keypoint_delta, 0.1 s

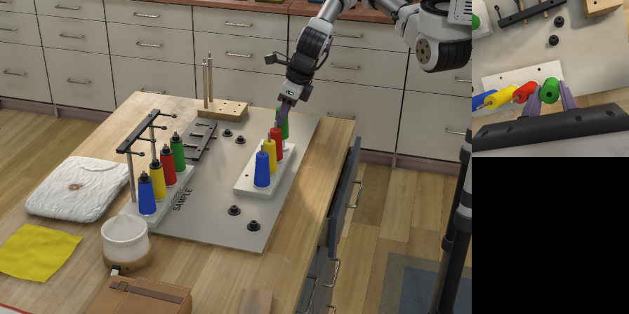R 110 778 1463, -29 95 10, 31 0 95, 32. Base. Camera 897, -1 52 85, 100 1 0

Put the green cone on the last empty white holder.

R501519500501501505498501496 B500500500
